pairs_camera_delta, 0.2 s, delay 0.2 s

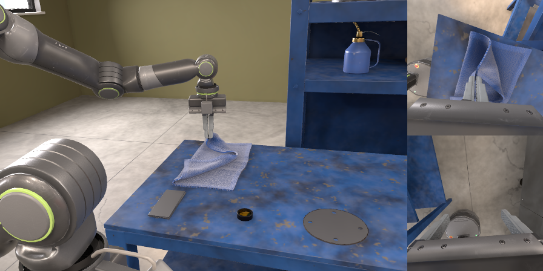R -109 238 349, 4 94 35, -29 34 -89, 110. L 16 -6 1123, 4 94 35, 100 -1 -8, 3. Camera 453, -4 -94 -35

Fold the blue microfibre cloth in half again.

R: position x=+0 y=+0 z=+0 | L: position x=+49 y=-15 z=+11 rotation rx=-0.6 ry=-17.6 rz=-10.3 grip=+1
